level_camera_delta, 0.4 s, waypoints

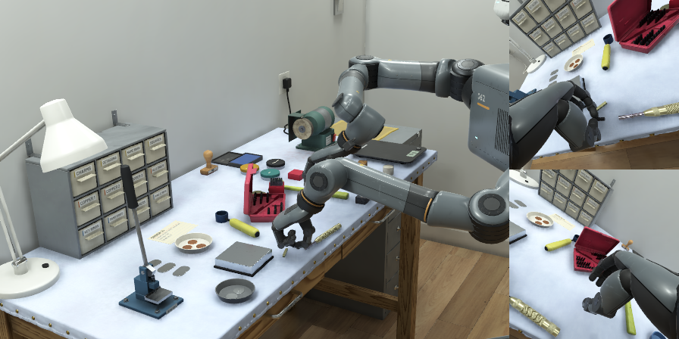R 147 662 1631, -10 99 -6, -83 -6 55, 34, tips 17 22 123, 26 72 124, 6 72 125, -13 40 67. L 68 734 1430, 13 99 5, 95 -11 -31, 0, tips 17 -36 107, 24 -52 109, 6 -44 67, -13 -41 60. Camera 760, -1 35 94, 100 4 0

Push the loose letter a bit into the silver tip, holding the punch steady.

R522528429497509495501t500500500i500500500m500500500r500500500 L500500500t501497499i500503498m500500500r500500500
